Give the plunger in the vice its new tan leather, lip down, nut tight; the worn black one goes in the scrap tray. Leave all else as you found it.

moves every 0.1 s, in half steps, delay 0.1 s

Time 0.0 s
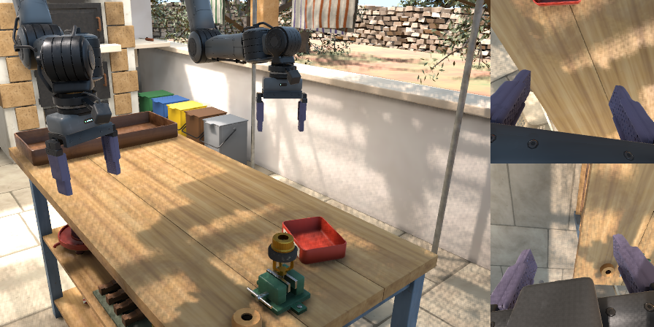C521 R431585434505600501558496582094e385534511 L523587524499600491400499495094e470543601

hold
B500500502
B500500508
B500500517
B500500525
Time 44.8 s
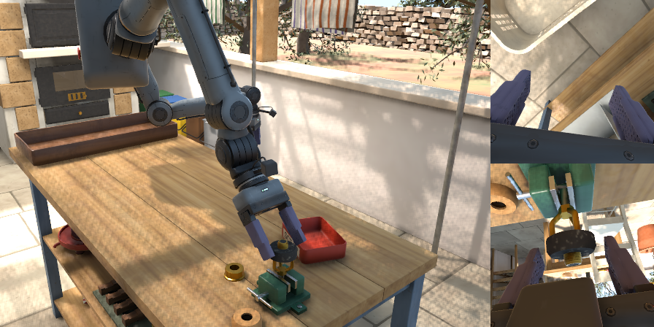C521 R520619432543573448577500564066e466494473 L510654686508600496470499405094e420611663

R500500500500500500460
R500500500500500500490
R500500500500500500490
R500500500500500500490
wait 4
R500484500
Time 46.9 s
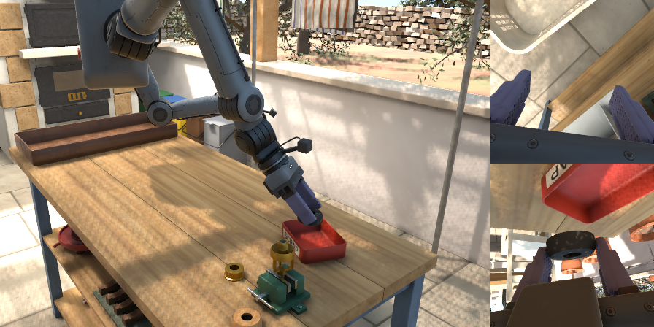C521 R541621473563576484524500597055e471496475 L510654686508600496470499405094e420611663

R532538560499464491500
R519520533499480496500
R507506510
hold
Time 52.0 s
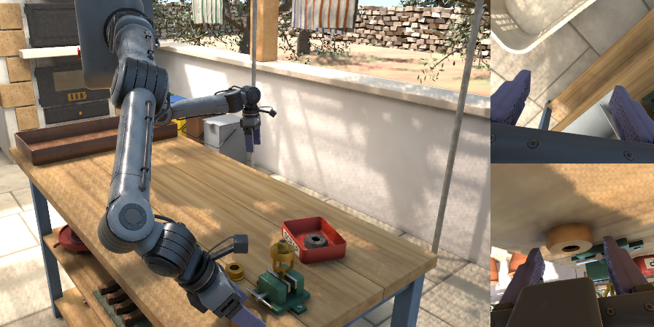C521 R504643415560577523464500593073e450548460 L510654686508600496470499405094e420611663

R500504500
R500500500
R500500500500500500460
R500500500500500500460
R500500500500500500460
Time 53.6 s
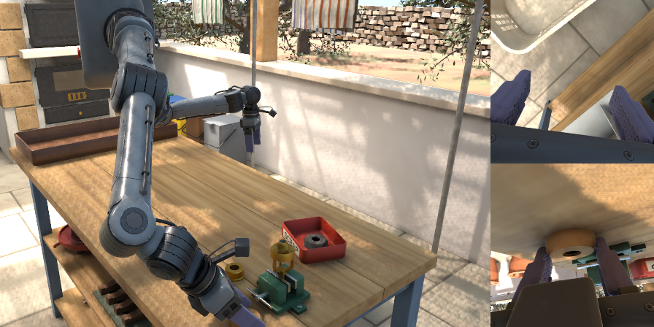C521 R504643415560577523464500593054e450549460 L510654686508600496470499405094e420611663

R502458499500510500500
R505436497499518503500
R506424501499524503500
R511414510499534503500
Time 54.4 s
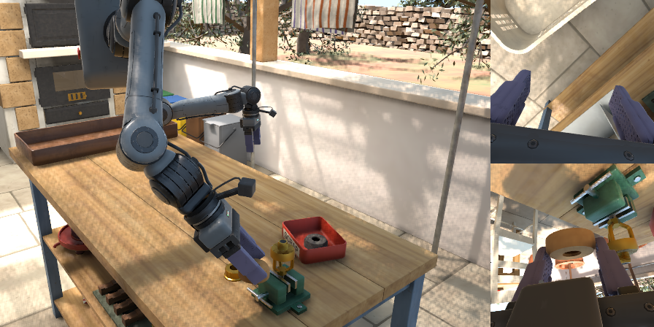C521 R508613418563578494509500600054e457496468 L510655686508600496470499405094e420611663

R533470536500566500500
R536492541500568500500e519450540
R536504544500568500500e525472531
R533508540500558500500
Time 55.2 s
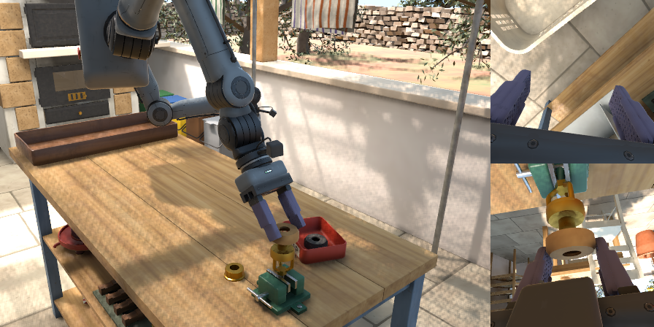C521 R520609432541576450577500564054e464485478 L510654686508600496470499405094e420611663

hold
hold
hold
R500514500
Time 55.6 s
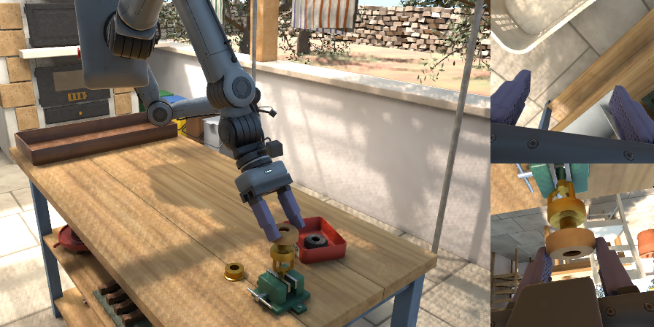C521 R520609432541577451577500564054e464485478 L510654686508600496470499405094e420611663

R500528500
R498536501
R498536501
R501530502
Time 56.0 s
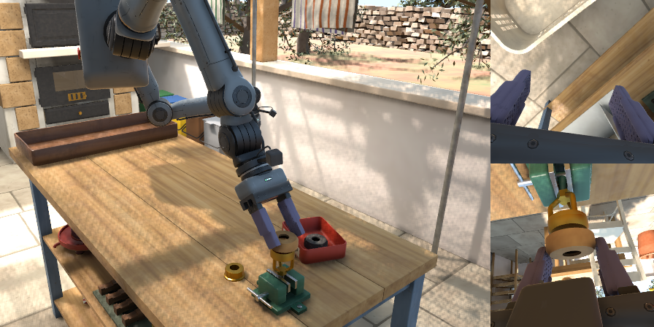C521 R520614432541577451577500564054e464489475 L510654686508600496470499405094e420611663

R501520502500500500516
R500510500
hold
hold
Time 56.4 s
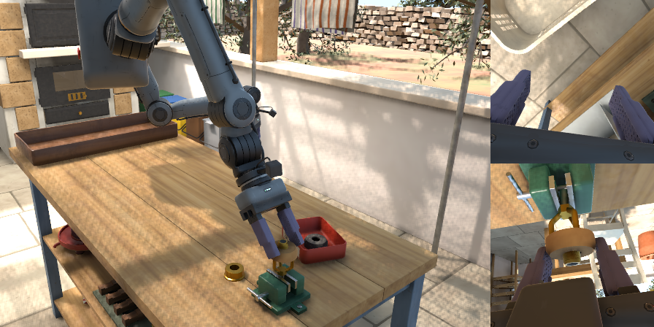C521 R520619432541577451577500564054e465493473 L510654686508600496470499405094e420611663

hold
hold
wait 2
R493482507
R485466517501500502500
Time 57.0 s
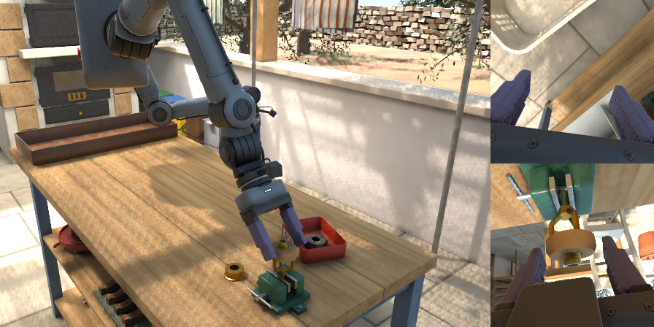C521 R520619432541577451577500564070e465492474 L510654686508600496470499405094e420611663

R476466525502492511500
R469480530503480522497
R463508531504462536500e516474528
R458534534507448548500
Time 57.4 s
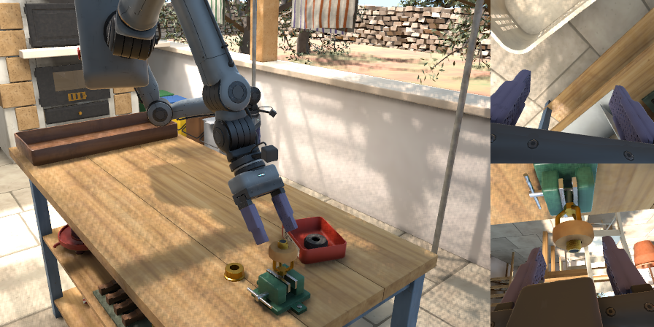C521 R515613437538580454572506570070e464485478 L510654686508600496470499405094e420611663

R455548534512440552500
R454552535517434551500
R454552535521430546496
R455552534524430541495
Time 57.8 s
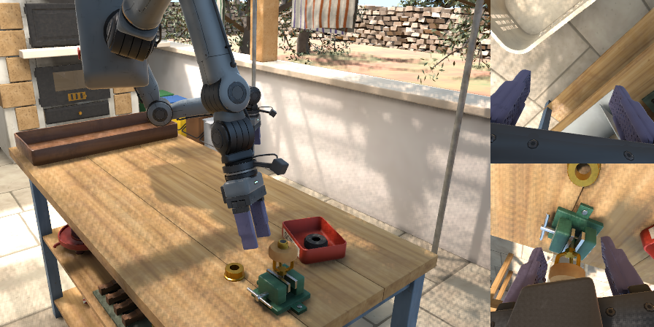C521 R504624446518596478522518596063e472487481 L510654686508600496470499405094e420611663

R459554529523438532500e533542495
R468554523520452523500
R479550516513470513500
R490542507506486506500
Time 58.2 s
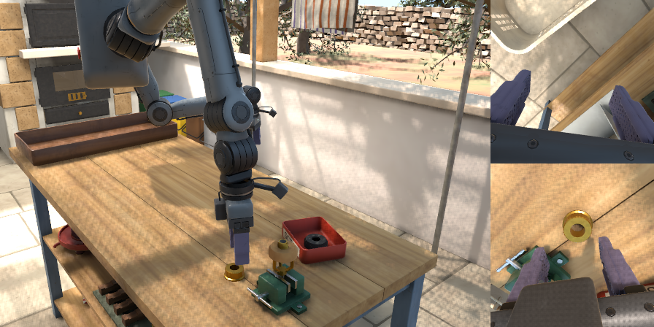C521 R496635452501600498478502597062e477497479 L510654686508600496470499405094e420611663

R497524502
hold
hold
hold
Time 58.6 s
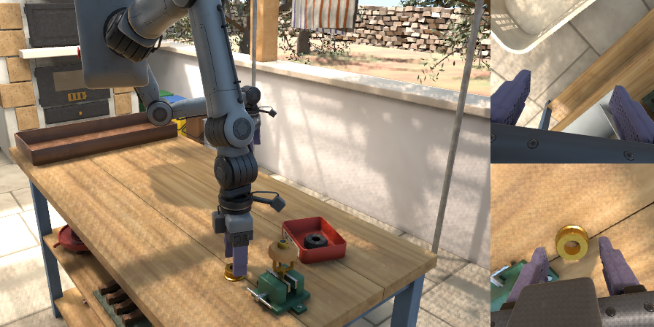C521 R495640452500600500474500597062e478500478 L510654686508600496470499405094e420611663

R499510498
R497520499
R497522499
R497520499
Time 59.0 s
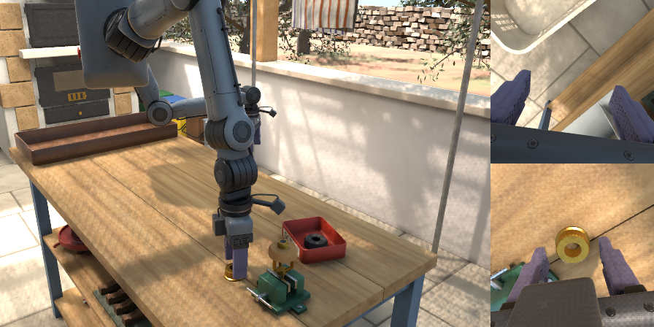C521 R495642452500600500475500597062e477503476 L510654686508600496470499405094e420611663

R500512500
R500504500
hold
R500500500500500500460
R500500500500500500460
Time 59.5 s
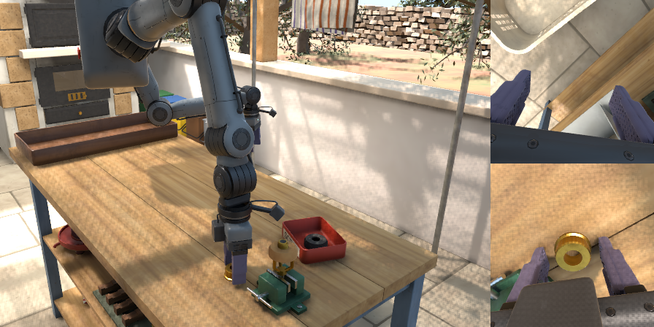C521 R495645452500600500475500597062e477504476 L510654686508600496470499405094e420611663

R500500500500500500460
hold
R500500500500500500460
R500500500500500500460
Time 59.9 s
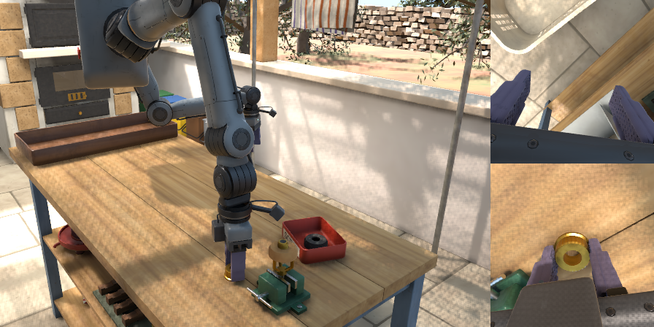C521 R495645452500600500475500597040e477504476 L510654686508600496470499405094e420611663

hold
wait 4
R503476498500476500500
R507450496500452500500
R520426487500432500500
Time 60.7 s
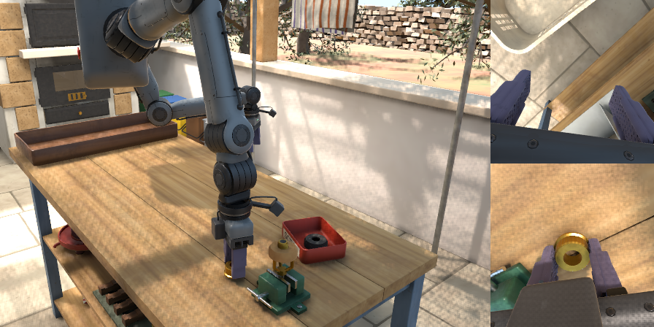C521 R496639451500600500458500591040e479500479 L510654686508600496470499405094e420611663

R528408477501418502500e525444557
R538398470501412502500e523446561
R543398467500408500500e518456553
R546416465502406499500e517476541
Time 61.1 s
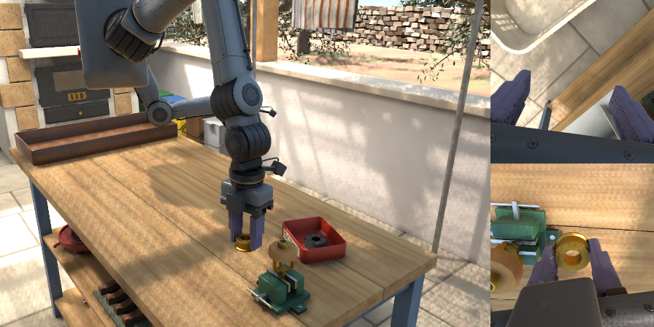C521 R503618446500600500411500546040e484488491 L510654686508600496470499405094e420611663

R547440462500404500500
R547468462500400500500
R548490464500398500500
R540502467500410500500
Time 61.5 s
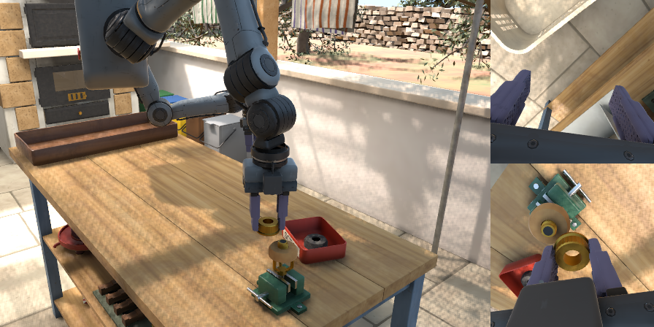C521 R514610437500600500404500472040e489492495 L510654686508600496470499405094e420611663

R533504474500430500500
R519502485500460500500
hold
hold
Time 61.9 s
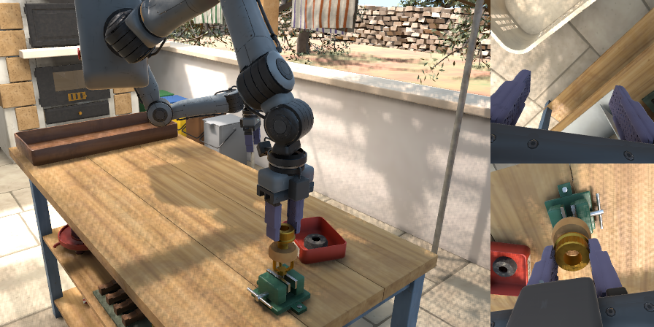C521 R518611434499600500419499441040e491497493 L510654686508600496470499405094e420611663

hold
R502504499
R502508499
R500512500
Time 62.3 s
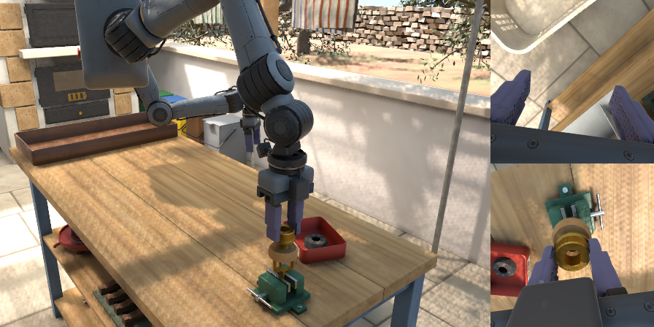C521 R518611434499600500419500442040e491497493 L510654686508600496470499405094e420611663

R501514502
R500514500
R500512500500508500500
R500506500499548498500
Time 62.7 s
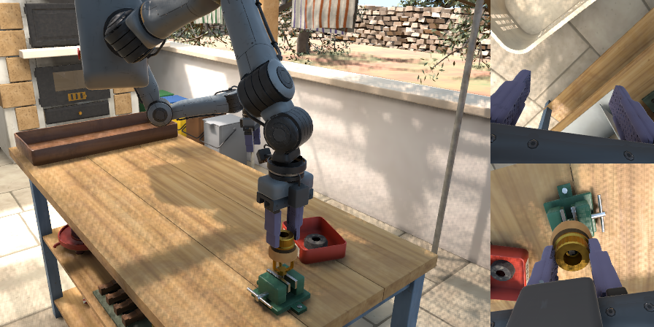C521 R518614434499600500417499444040e491499493 L510654686508600496470499405094e420611663

R502506499499592498500
R502506499500612500500
R500506500500616500500
R500506500499616498500
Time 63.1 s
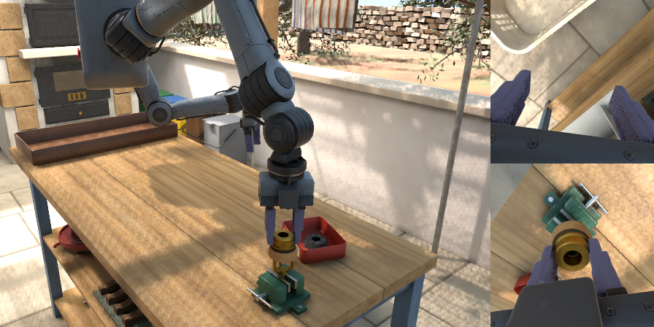C521 R518614434499600500401499516040e485495488 L510655686508600496470499405094e420611663

R500506500499616498500
R500506500500616500500
R500506500500614500500
R500506500499616498500
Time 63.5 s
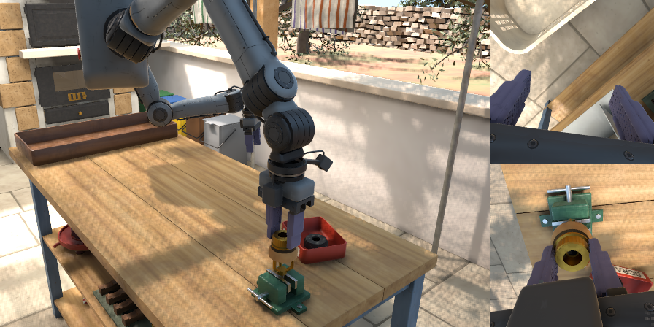C521 R518614434499600500449499586040e478494482 L510655686508600496470499405094e420611663

R500506500499616498500e473506472
R500506500500616500500
R500506500500616500500
R500506500500616500500
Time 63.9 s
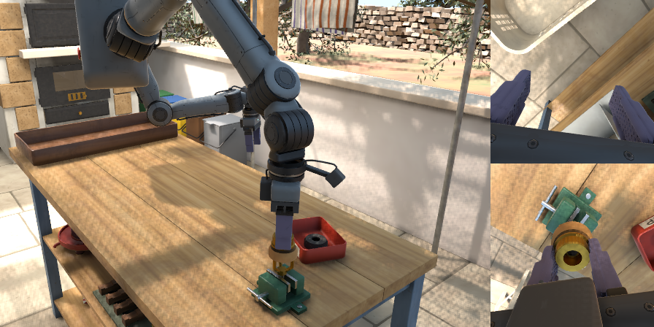C521 R518614434500600500533500595040e472495476 L510654686508600496470499405094e420611663

R498506501498616501500
R498506501498616501500
R498504501500616500500
R500504500500616500500
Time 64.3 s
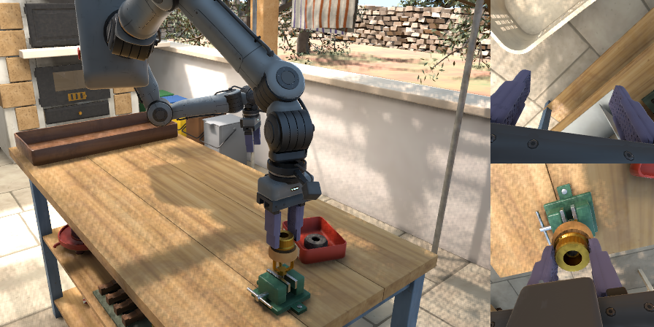C521 R518614434500600500593500536040e465500470 L510654686508600496470499405094e420611663

R501504502500614500500
R501504502500614500500e481526481
R501504502500616500500
R501502502500616500500
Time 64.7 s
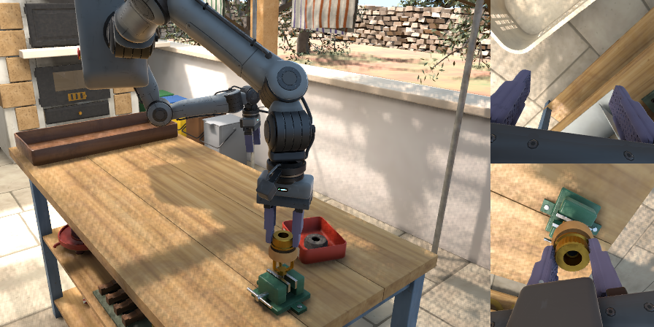C521 R518615434500600500588500452040e460505466 L510655686508600496470499405094e420611663

R501502502500616500500
R501502502500616500500
R501502502500614500500
R501500502500614500500
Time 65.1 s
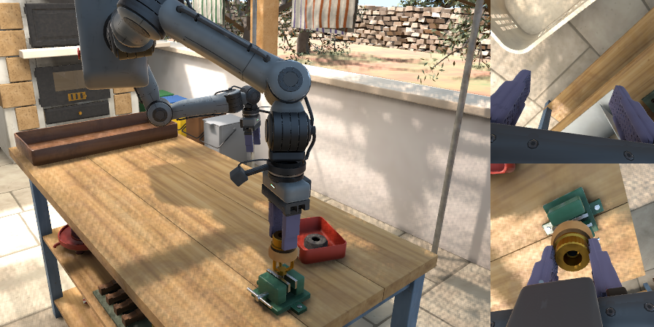C521 R518615434500600500520500402040e457512462 L510654686508600496470499405094e420611663

R503500501500614500500
R503500501500614500500
R502500499500614500500
R502500499500614500500
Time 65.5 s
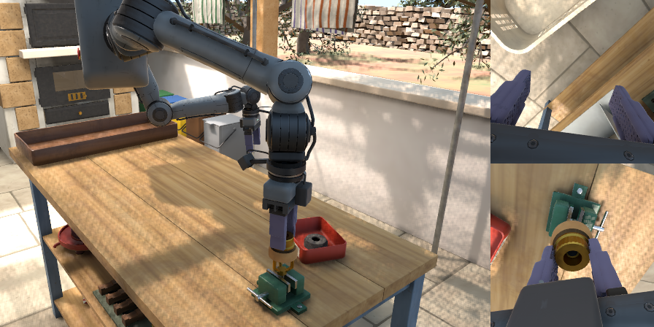C521 R518615434500600500438500422040e455517461 L510654686508600496470499405094e420611663

R502500499498608501513
R502500499498566501500
R502500499500522500500
R500500500500504500500
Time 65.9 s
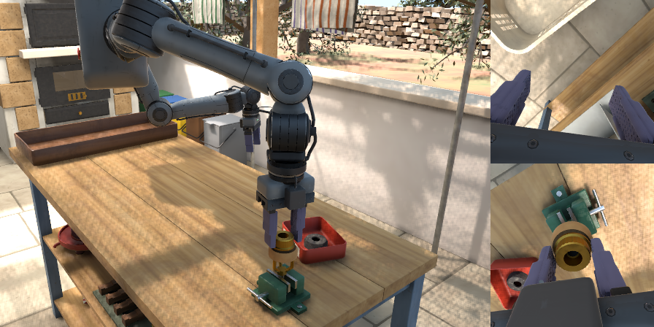C521 R518615434500600500407500462053e455519460 L510654686508600496470499405094e420611663

hold
hold
hold
R500500500500450500500
R500500500500402500500
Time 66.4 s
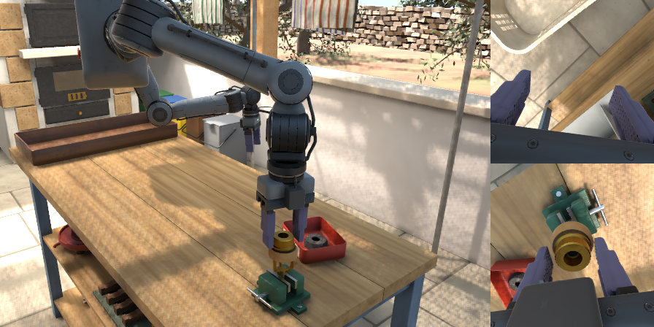C521 R518615434500600500409500458053e455518460 L510654686508600496470499405094e420611663

R500500500500388500500e506478506
R500500500500386500500
R500500500500386500500
R500500500500386500500
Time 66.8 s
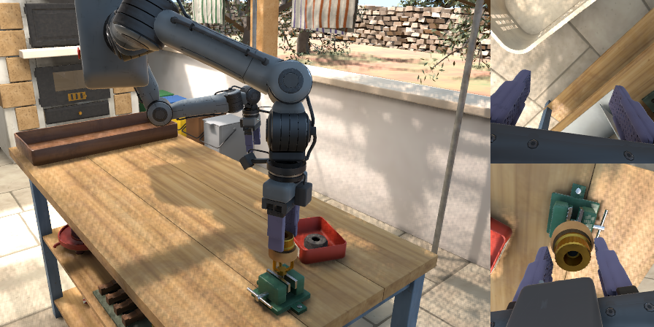C521 R518615434500600500472500404053e456514461 L510654686508600496470499405094e420611663

R500500500500386500500
R500500500500386500500
R500500500500386500500e517470515
R500500500500386500500
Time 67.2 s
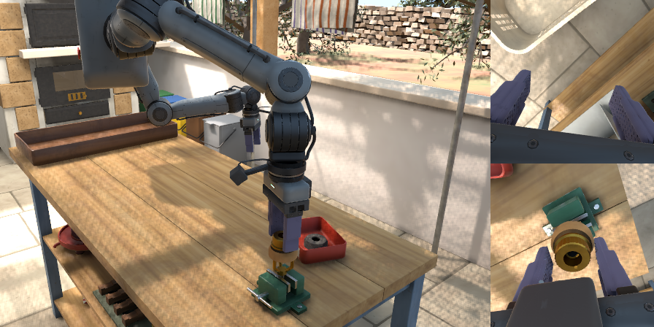C521 R518615434500600500555500417053e459508464 L510654686508600496470499405094e420611663

R500500500500386500500
R500498500500386500500
R500500500500386500500
R500500500500388500500
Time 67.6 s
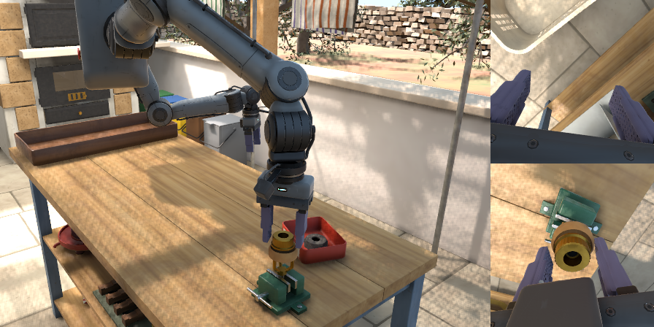C521 R518615434500600500598500478053e461504467 L510654686508600496470499405094e420611663

R500500500500388500500
R500500500500386500500
R500500500502386499500e530476528
R500498500502386499500
